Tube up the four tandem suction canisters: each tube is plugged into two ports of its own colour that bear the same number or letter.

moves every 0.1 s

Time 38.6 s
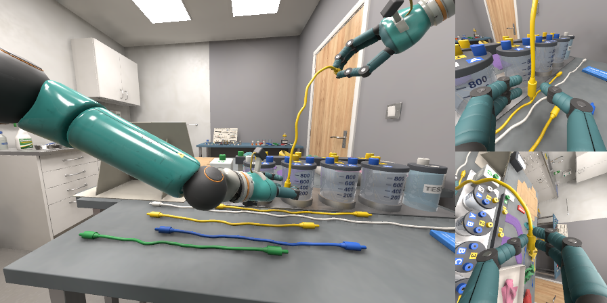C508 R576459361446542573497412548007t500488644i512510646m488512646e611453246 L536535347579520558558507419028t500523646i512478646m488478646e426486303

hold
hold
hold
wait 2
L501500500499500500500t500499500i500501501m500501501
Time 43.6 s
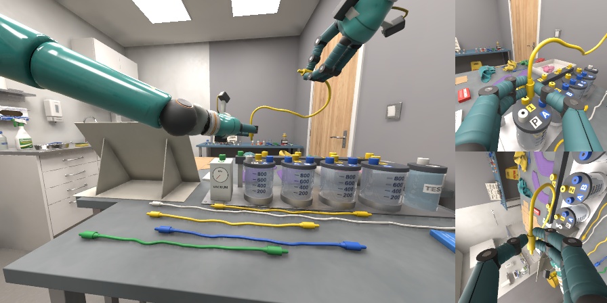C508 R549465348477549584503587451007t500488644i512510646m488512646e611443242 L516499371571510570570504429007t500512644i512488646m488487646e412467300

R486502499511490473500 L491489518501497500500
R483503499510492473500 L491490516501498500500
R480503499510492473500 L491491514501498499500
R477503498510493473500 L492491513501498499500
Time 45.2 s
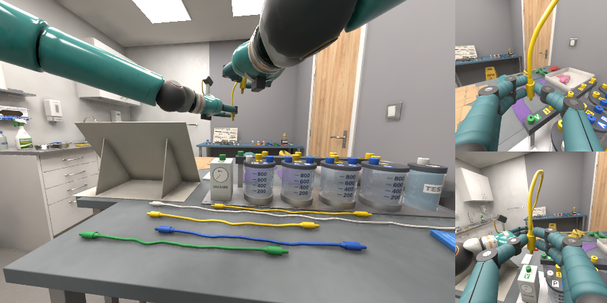C508 R508470346488491599599506512006t500488644i512510646m488512646e579443265 L502483393565507576576506435007t500512644i512488646m488487646e411463299

R492502500506499496500 L498498502
L499499501500500500500
hold
hold
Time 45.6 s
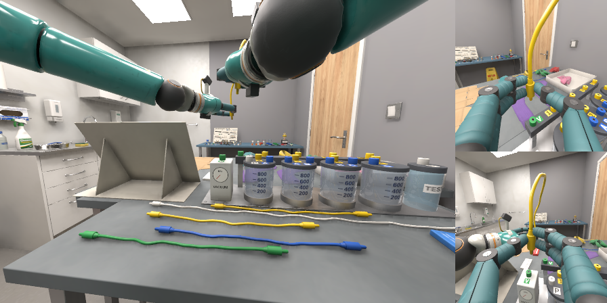C508 R506470346487486598599501513006t500488644i512510646m488512646e577444267 L501482393564506576576506435007t500512644i512488646m488487646e410463299

R500501500
hold
hold
B501499497
B506497486
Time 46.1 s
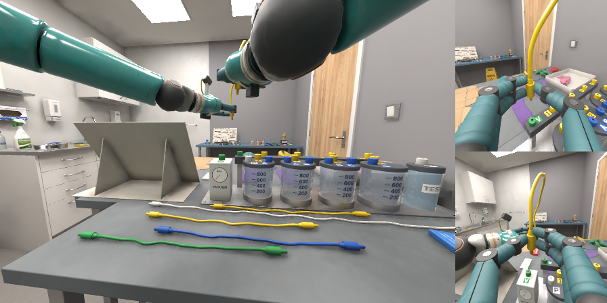C508 R506470346487486598599501513006t500488644i512510646m488512646e577445267 L501482393564506576576506435007t500512644i512488646m488487646e410463299

B512495472
B517492457
B522489446
B526486437
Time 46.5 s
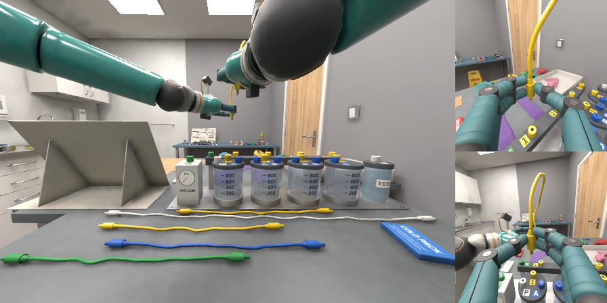C508 R506470346487487598599501513006t500488644i512510646m488512646e574445267 L501483393564506576576506435007t500512644i512488646m488487646e407463296

B528485431
B528484428
B528485429
B527486433
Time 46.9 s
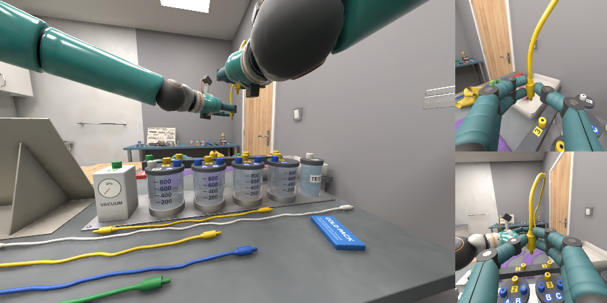C508 R506470346487487598599502513006t500488644i512510646m488512646e574444267 L501482393564506576576506435007t500512644i512488646m488487646e407463295

B524488441
B520490451
B515492463
B509495477
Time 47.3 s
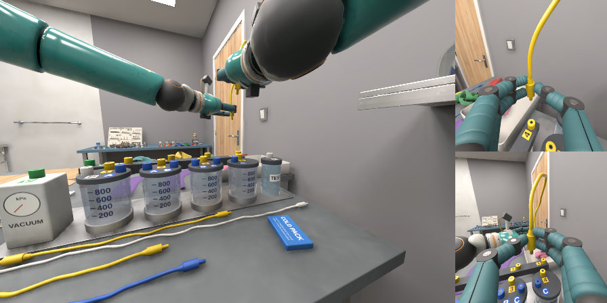C508 R506470346487487598599502514006t500488644i512510646m488512646e576444266 L501483393564506576576506435007t500512644i512488646m488487646e409463298

hold
hold
hold
hold
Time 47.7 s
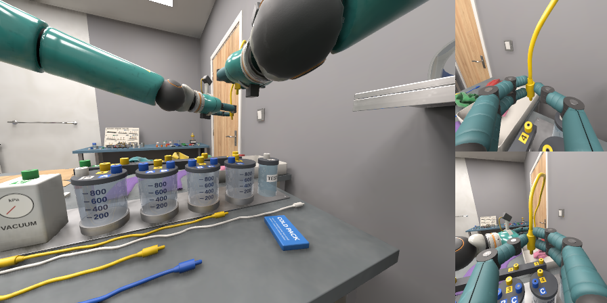C508 R506470346487486598599501513006t500488644i512510646m488512646e577445267 L501482393564506576576506435007t500512644i512488646m488487646e411463299

hold
hold
hold
hold
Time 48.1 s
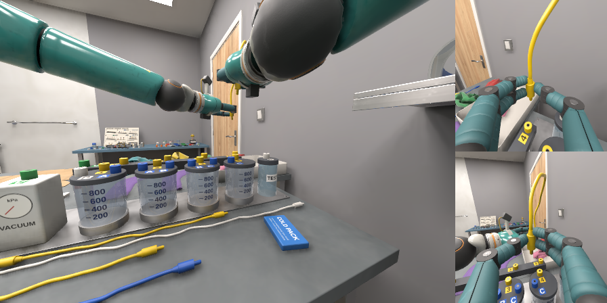C508 R506470346487487598599501513006t500488644i512510646m488512646e577445267 L501482393564506576576506435007t500512644i512488646m488487646e411463299

hold
hold
R501505501499501500500 L501504501
R502512503499501499500 L502510503499500501500
R504523506497502498500 L505519506498499503500
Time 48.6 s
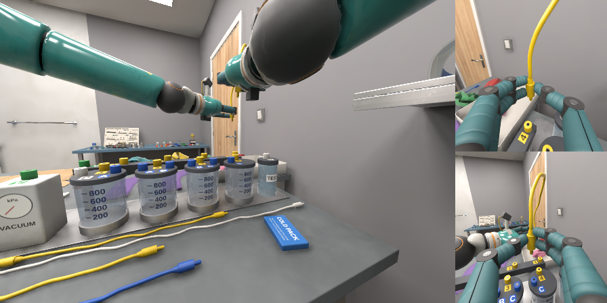C508 R506473347488488598599501512006t500488644i512510646m488512646e576446267 L502485394564507576576506435007t500512644i512488646m488487646e411464300

R506531508496503498500 L508526509497498504500
R507535509496504498500 L510537513496498504500
R506535509496504498500 L510543514496498505500
R505531508496504498500 L507536509498498504500
